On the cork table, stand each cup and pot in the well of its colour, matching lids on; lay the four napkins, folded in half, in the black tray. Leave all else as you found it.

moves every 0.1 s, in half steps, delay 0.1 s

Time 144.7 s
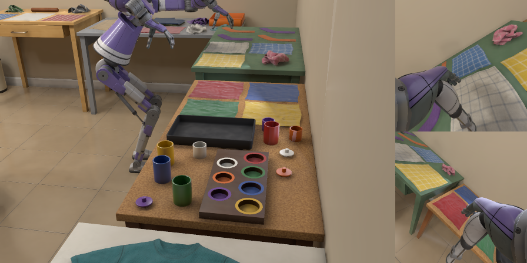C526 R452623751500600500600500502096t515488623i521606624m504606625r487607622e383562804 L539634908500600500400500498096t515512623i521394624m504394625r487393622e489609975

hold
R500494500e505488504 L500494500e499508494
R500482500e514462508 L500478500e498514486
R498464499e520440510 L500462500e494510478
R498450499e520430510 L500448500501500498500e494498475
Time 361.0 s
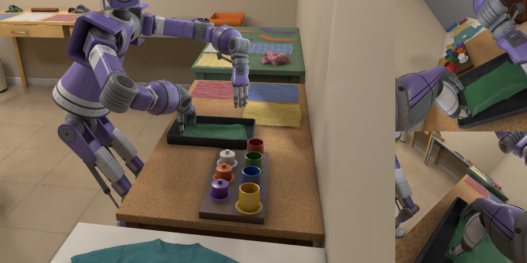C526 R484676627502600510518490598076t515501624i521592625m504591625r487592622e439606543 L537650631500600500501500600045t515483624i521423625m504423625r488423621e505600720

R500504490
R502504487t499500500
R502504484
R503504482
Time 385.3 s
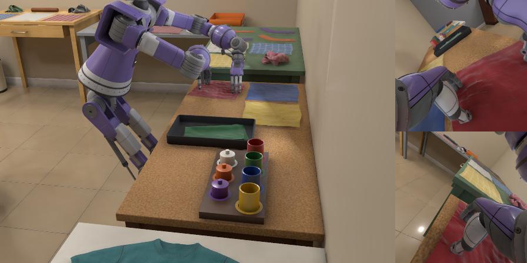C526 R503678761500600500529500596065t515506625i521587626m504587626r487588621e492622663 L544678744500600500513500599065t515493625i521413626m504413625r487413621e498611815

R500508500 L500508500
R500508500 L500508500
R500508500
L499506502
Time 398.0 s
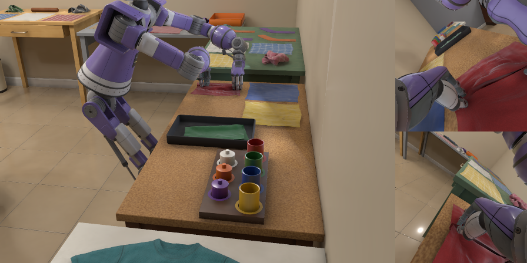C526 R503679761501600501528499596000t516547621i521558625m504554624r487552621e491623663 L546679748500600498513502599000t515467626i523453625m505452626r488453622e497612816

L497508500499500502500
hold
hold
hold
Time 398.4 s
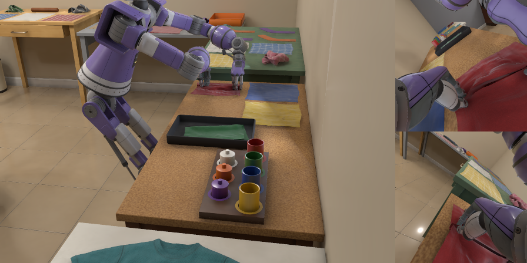C526 R503679761500600501528499596000t516547621i521558625m504554624r487552621e491623663 L546679748500600498513502599000t515467626i522454624m508452626r488453622e497612816

hold
Rt502519491i499484494m501496498r500501501
Rt500501499i500497499m500508501r500510502
Rt499475503i500516500m500523502r500521501
Rt499463503i500525500m500528502r500525500
Rt500464502i500527500r500523498
Rt500470500i500522499m500515500
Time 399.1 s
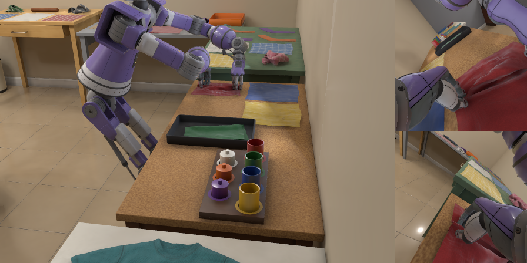C526 R503679761501600501528499596024t515532623i521569625m504572625r487571623e491623663 L546679748500600498513502599000t515467626i522454624m508452626r488453622e497612816

Rt500477499i500507500m500507500r500507499
Rt500481498i500499500m500504499
hold
Rt500501501i500498500m500499500r500497500
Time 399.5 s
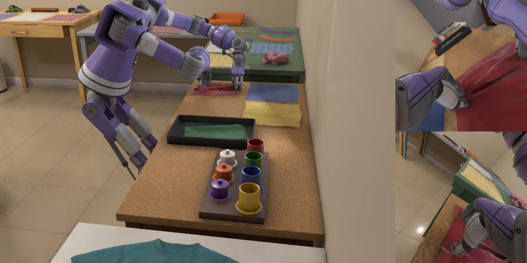C526 R503679761501600500528500596068t515503623i521587625m504585625r487585621e491623664 L546679748500600498513502599000t515467626i522453624m508452626r488453622e497612816

Rt500518501i500495500m500496500r500496500
Rt501529500i500489500m500493500
Rt502536496i500485499m500492499
Rt502528496m500492499r500497500
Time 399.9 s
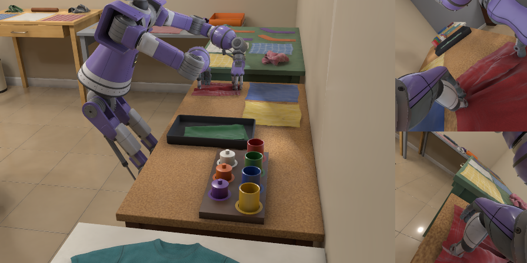C526 R503679761501600500529500596058t515509624i521581625m504582625r487581621e491623663 L546679748500600498513502599000t515467626i522453624m508453626r488453622e497612816

Rt501513498i500493499m500492500r500491500
Rt499499501m500493501r500489500
Rt499494502i500497500r500490500
Rt499494502m500496500r500493500
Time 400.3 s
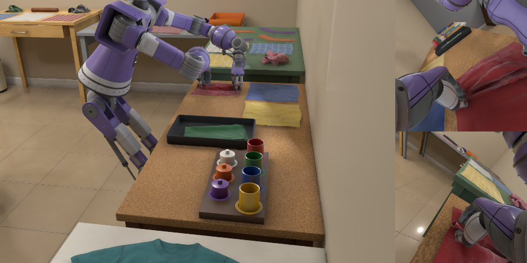C526 R503679761501600501528499596023t516534621i521571624m504572624r487574622e491623663 L546679748500600498513502599000t515467626i522453624m508452626r488453622e497612816

Rt499495502
Rt500496501m500498500r500497500
Ri500500501r500498500
Rt500495501m500499501r500498500
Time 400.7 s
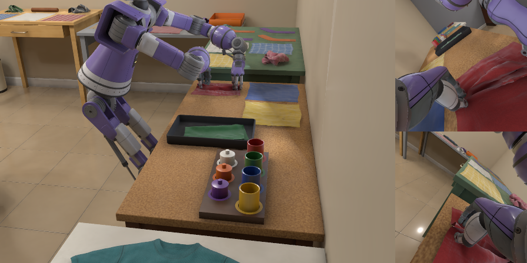C526 R503679761501600501528499596025t516530623i520570624m504569624r487566621e491623663 L546679748500600498513502599000t515467626i522453624m508452626r488453622e497612816

hold
R501506498497500500500t499496501m500500501r500502500
R501508498t499496501i501501500m500502500r500505500
Rr500506500
Rt499494501i501504500m500505500r500506500
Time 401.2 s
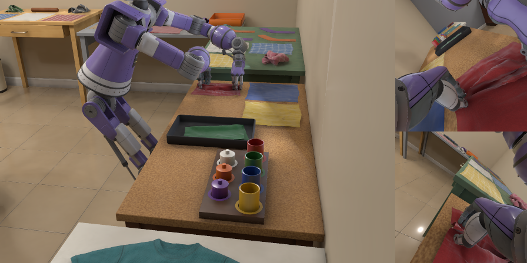C526 R503679761501600500528500596028t516527624i521569625m504569625r487568622e491623664 L546679748500600498513502599000t515467626i522453624m508452626r488453622e497612816

R500508500t499493501m500505500
R502508501t499489501i500506501m500506500r500504500
R503508502t499488501i500505501m500506501
R503508502t499486501i500507501m500506501r500503500
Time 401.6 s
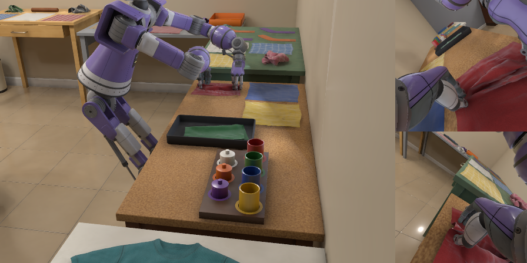C526 R503679762500600500528500596034t515524624i521572625m504574625r487574622e491623664 L546679748500600498513502599000t515467626i522453624m508452626r488453622e497612816

R502508504t500487500i500508500m500505500r500503500
R502510504t500488500i500509500m500506500r500503500
R502510504t500490500i500508500m500505500r500503500
Rt500490500i500509500m500506500r500504500
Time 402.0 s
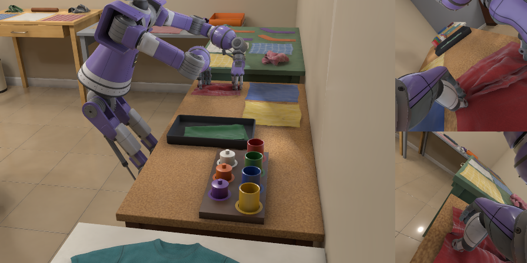C526 R503679763501600500528500596049t515514624i521577625m504579625r487577622e492623665 L546679748500600498513502599000t515467626i522453624m508452626r488453622e497612816

R502508501i500508500
R503508502t501490500i500509500m500506501r500504500
R502508504t501492500
R502508504t501492500i500507500m500506501r500504500
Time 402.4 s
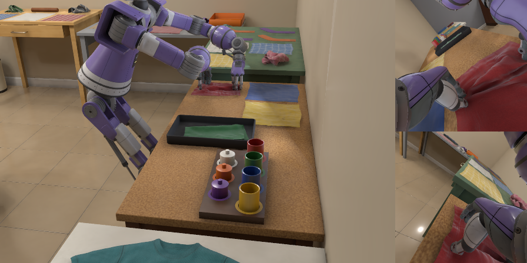C526 R504679764501600500528500596063t515506624i521586625m504583625r487582622e492623666 L546679748500600498513502599000t515467626i522453624m508453626r488453622e497612816

R502508504t501495500m500507501
R502508504t501495500i500504500m499509501r500504500
R502508504i500501500m500505501r500502500
Rt500506500i500496500m500500501r500496500
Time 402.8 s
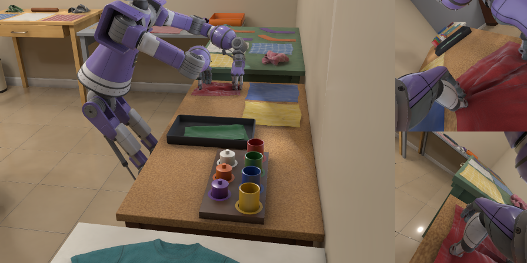C526 R504679765501600500528500596070t515503624i521591625m504585625r487586622e492623667 L546679748500600498513502599000t515467626i522453624m508453626r488453622e497612816

R502508501t500513500i500492500m500497500
Rt501520499i500489500m500495500
Rr500498500
Rt501513499m500495500r500497500
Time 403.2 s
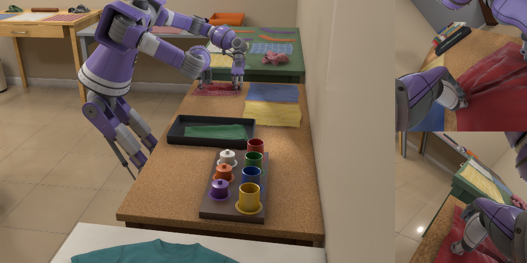C526 R504679765501600500528500596057t515511624i521584625m504581625r487581622e492623667 L546679748500600498513502599000t515467626i522453624m508453626r488453622e497612816

Rt500506500i500494500m500495500r500494500
Rt500503500r500493500
Rt500502500m500497500
Rt500501500r500497500
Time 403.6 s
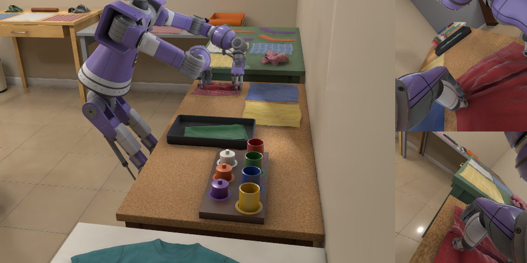C526 R504679765501600500528500596046t515517624i521581625m504576625r487575622e492623667 L546679748500600498513502599000t515467626i522453624m508452626r488453622e497612816

Rr500498500
Rt500500501i500497500m500499500
hold
R500508500t500497500i500499500m500502500r500503500
R503508502t500497500i500499500m500503501r500505500
R502510504t500491500i500505500m500510501r500512500
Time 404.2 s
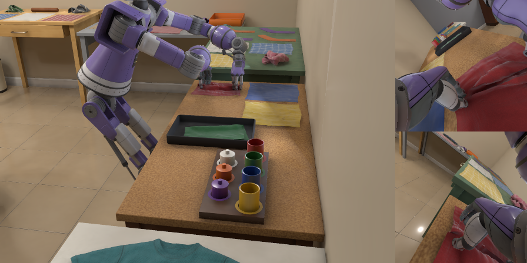C526 R504679765500600499528500596046t515517624i521579625m504576625r487574622e492623668 L546679748500600498513502599000t515467626i522453624m508453626r488453622e497612816

R502508504t500497500i500501500m500504500r500506500
R502508504t500491500i500508500m500510500r500508500
R504508505t500495501i500503501m500505501r501500500
Rt500490500i501510500m500511500r500505500
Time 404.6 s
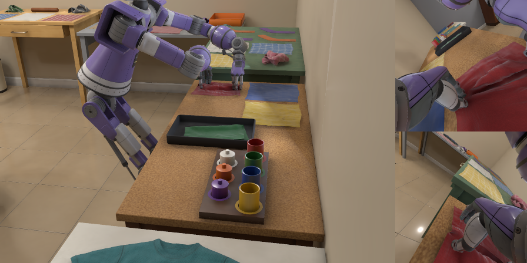C526 R504679766501600500528500596054t515513624i521581625m504582625r487584622e492623669 L546679748500600498513502599000t515467626i522453624m508453626r488453622e497612816

R502508504t500494500i501505500m500506500r500501500
R502510504t500488499i501511499m500511500r500506500
R502508504t500491500i500506500m500506501r500502500
R502508504t501486499i500511499m500512500r500507500
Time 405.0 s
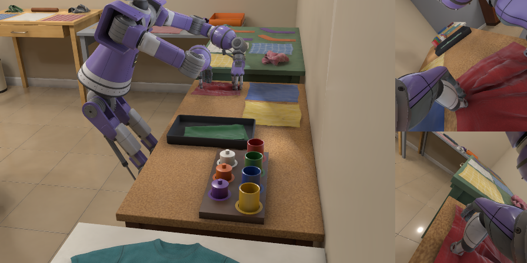C526 R505679767501600500528500596068t515506624i521590625m504588624r487587622e492623670 L546679748500600498513502599000t515467626i522453624m508452626r488453622e497612816

R502508504t501490500i500502501m500510501r500503500
R504508505t501487498i500503500m501516500r500508500
R502508507t500488498i500503501m501519500r500509500
Rt500492498i500505500m501519499
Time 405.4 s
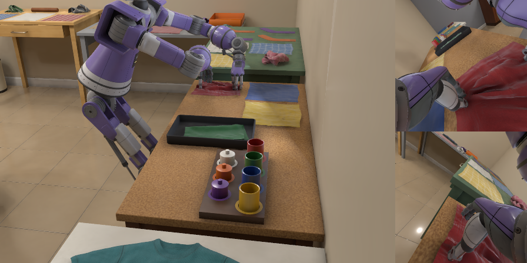C526 R505679768501600500528500596088t516492623i521596625m504594624r487594622e492623670 L546679748500600498513502599000t515467626i522453624m508453626r488453622e497612816

Rt500502501m500517499
Rt500507502
Rt499507502m500510499
Rt499506502m501507500
